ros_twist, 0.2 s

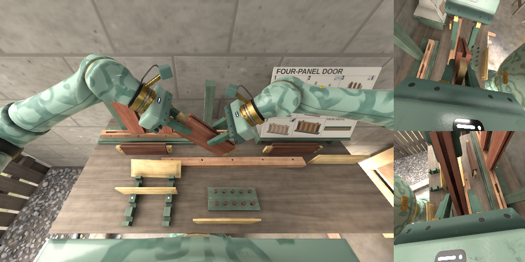R 395 -46 261, -1 71 -71, 100 1 0, 38. L 395 29 308, 0 -71 -71, -100 0 0, 24. Base. Head 0 51. Camera 145 0 599, 62 0 -78, 0 -100 0

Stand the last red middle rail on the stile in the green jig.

right_twist: {linear: {x: 0.000, y: 0.000, z: 0.000}, angular: {x: 0.00, y: 0.00, z: 0.00}}
right_gripper: {position: 0.049}
left_twist: {linear: {x: 0.000, y: 0.000, z: 0.000}, angular: {x: 0.00, y: 0.00, z: 0.00}}
left_gripper: {position: 0.001}
cmd_vel: {linear: {x: 0.000, y: 0.000}, angular: {z: 0.00}}
head: {pan: 0.00, tilt: 0.00}
